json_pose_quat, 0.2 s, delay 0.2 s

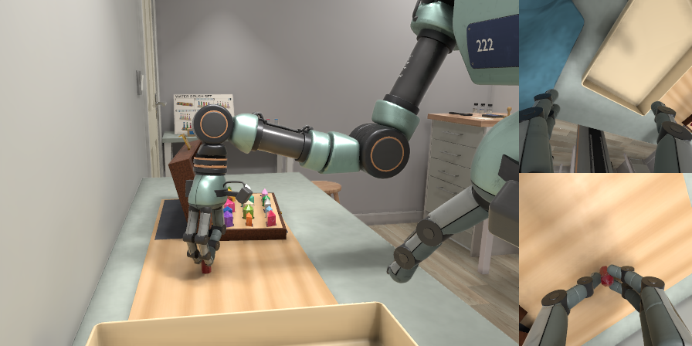R 538 -213 42, 7 12 -99, 53 83 14, 8, tips 0 -14 145, 12 11 146, -12 11 146. L 364 282 189, 0 -26 -97, 50 -84 22, 126, tips 0 75 145, 12 -74 147, -12 -74 147. Base. Camera 566 505 348, -17 -96 -21, -99 17 0
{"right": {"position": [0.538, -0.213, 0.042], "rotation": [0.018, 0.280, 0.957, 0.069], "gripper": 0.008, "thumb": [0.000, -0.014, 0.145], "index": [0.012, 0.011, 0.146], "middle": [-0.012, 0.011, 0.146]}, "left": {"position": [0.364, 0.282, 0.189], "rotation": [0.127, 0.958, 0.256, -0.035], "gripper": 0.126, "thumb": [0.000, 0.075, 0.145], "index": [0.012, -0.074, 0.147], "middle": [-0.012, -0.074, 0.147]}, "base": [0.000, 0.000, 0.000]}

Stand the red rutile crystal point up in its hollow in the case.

{"right": {"position": [0.537, -0.215, 0.076], "rotation": [0.018, 0.278, 0.958, 0.069], "gripper": 0.000, "thumb": [0.000, -0.008, 0.143], "index": [0.012, 0.006, 0.144], "middle": [-0.012, 0.008, 0.145]}, "left": {"rotation": [0.126, 0.958, 0.257, -0.035]}}
